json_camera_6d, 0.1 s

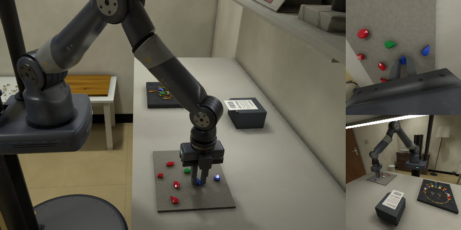R 73 185 830, -4 85 52, 98 -6 18, 18. Base. Camera 1428, 4 -86 -51
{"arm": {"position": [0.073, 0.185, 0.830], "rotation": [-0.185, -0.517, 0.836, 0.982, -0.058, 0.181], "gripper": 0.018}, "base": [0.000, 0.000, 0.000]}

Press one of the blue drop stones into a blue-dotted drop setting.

{"arm": {"position": [0.073, 0.185, 0.830], "rotation": [-0.184, -0.517, 0.836, 0.982, -0.059, 0.180], "gripper": 0.000}, "base": [0.000, 0.000, 0.000]}
